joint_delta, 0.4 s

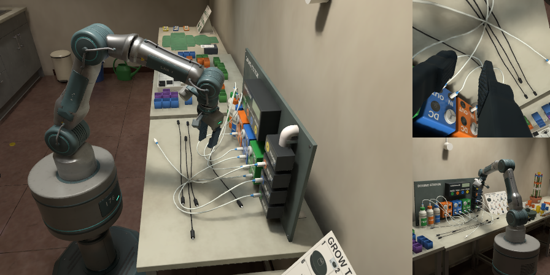R joints -6 22 88 13 77 -59, 547 108 235, -15 20 -97, -86 45 23, 34. Torso joints 85. Base. Camera 821 -759 849, -24 79 -56, 96 30 1

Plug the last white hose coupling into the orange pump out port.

R416451611472469422501 B500500500
